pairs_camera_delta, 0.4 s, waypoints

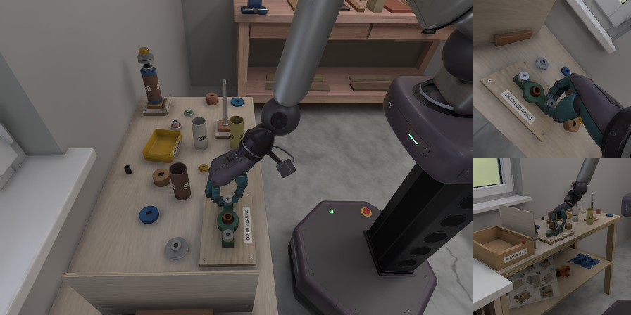R -20 99 632, -1 71 70, -96 20 -22, 14, tips 18 32 124, 24 59 124, 5 62 125, -10 40 61, -21 39 55. Base. Camera 572, 2 -71 -70

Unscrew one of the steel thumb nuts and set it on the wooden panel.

position x=+0 y=-4 z=+1 rotation rx=+0.5 ry=-37.3 rz=-36.2 grip=-14 thumb thumb_x=-2 thumb_y=+23 thumb_z=-8 index index_x=-1 index_y=-7 index_z=-2 middle middle_x=+0 middle_y=-11 middle_z=-5 ring ring_x=+0 ring_y=+1 ring_z=-5 little little_x=+0 little_y=+1 little_z=-3 | base forward=+0 left=+0 turn_left=+0.0
